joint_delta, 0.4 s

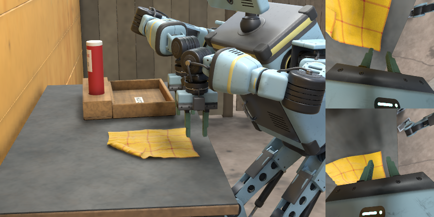R joints 142 12 -99 109 -73 80 25, 396 15 70, 0 0 -100, -93 36 0, 37. L joints 125 49 -82 113 95 -99 -47, 476 225 71, 1 0 -100, -93 36 -1, 37. Torso joints 331. Base. Camera 1213 1507 572, -42 -86 -28, -90 45 -1

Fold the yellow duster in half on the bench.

R476481471498456478523500 L464506489512454537493500 B500500500
